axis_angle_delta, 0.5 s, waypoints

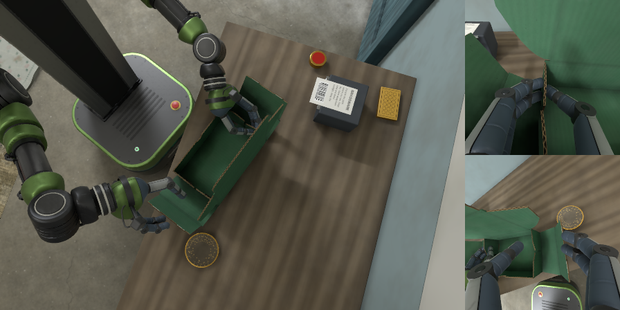R 574 -179 172, 58 27 -77, 4 -95 -31, 59, tips 0 -39 145, 12 38 147, -12 37 147. L 585 115 49, 90 0 -44, 1 -100 0, 0, tips 0 9 144, 12 -5 146, -12 -5 146. Base. Camera 710 -117 929, -14 15 -98, 78 63 -1

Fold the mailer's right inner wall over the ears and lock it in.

right position: 1.7 -4.7 -2.4; rotation: 0.92 -0.38 -0.10 2.6; gripper: 5.9; thumb: 0.0 0.0 0.0; index: 0.0 -0.1 0.0; middle: 0.0 0.0 0.0
left position: 0.0 -0.2 -0.7; rotation: 0.12 -0.97 0.20 2.1; thumb: 0.0 -1.9 -1.0; index: 0.0 1.5 -0.7; middle: 0.0 1.5 -0.7
base: 0.0 0.0 0.0
